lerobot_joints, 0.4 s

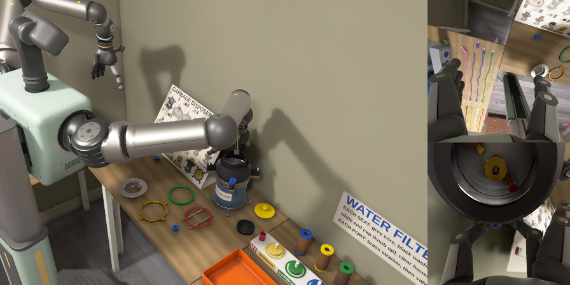R joints 109 52 -119 87 -57 14 -3, 640 -324 202, 24 22 -94, -66 75 1, 19, tips 0 -20 145, 23 100 132, 0 17 147, -23 103 129. L joints 140 41 -126 114 -75 33 -114, 476 235 349, 0 0 -100, 0 -100 0, 126, tips 0 76 145, 23 -74 147, 0 -74 147, -23 -74 147. Torso joints 775. Base. Camera -437 -1033 1201, 64 48 -60, 64 -76 7
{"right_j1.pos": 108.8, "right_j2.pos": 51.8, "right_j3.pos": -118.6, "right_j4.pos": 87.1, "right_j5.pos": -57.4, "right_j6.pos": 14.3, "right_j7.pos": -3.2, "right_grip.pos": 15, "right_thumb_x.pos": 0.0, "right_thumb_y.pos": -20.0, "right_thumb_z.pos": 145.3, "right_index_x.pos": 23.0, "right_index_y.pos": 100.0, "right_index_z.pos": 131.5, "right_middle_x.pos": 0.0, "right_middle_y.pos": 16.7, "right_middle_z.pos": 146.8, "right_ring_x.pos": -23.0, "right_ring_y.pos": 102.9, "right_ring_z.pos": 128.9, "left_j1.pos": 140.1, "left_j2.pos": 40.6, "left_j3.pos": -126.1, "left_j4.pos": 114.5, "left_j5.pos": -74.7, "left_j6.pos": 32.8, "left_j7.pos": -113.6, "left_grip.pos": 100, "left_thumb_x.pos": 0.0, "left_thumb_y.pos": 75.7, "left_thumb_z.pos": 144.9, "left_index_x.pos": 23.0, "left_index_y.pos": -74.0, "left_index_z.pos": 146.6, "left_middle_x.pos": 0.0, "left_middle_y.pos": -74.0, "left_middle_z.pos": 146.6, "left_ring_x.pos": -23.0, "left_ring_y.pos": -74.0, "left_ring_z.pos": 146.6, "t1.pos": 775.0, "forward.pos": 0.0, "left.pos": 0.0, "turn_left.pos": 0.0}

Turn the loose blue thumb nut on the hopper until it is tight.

{"right_j1.pos": 108.0, "right_j2.pos": 48.2, "right_j3.pos": -119.8, "right_j4.pos": 81.6, "right_j5.pos": -56.0, "right_j6.pos": 15.8, "right_j7.pos": -0.9, "right_grip.pos": 5, "right_thumb_x.pos": 0.0, "right_thumb_y.pos": -18.1, "right_thumb_z.pos": 145.3, "right_index_x.pos": 23.0, "right_index_y.pos": 103.3, "right_index_z.pos": 128.5, "right_middle_x.pos": 0.0, "right_middle_y.pos": 16.5, "right_middle_z.pos": 146.7, "right_ring_x.pos": -23.0, "right_ring_y.pos": 102.9, "right_ring_z.pos": 129.0, "left_j1.pos": 139.8, "left_j2.pos": 40.3, "left_j3.pos": -126.2, "left_j4.pos": 114.0, "left_j5.pos": -74.6, "left_j6.pos": 32.8, "left_j7.pos": -113.8, "left_grip.pos": 100, "left_thumb_x.pos": 0.0, "left_thumb_y.pos": 75.7, "left_thumb_z.pos": 144.9, "left_index_x.pos": 23.0, "left_index_y.pos": -74.0, "left_index_z.pos": 146.6, "left_middle_x.pos": 0.0, "left_middle_y.pos": -74.0, "left_middle_z.pos": 146.6, "left_ring_x.pos": -23.0, "left_ring_y.pos": -74.0, "left_ring_z.pos": 146.6, "t1.pos": 775.1, "forward.pos": -0.3, "left.pos": 0.1, "turn_left.pos": 0.0}
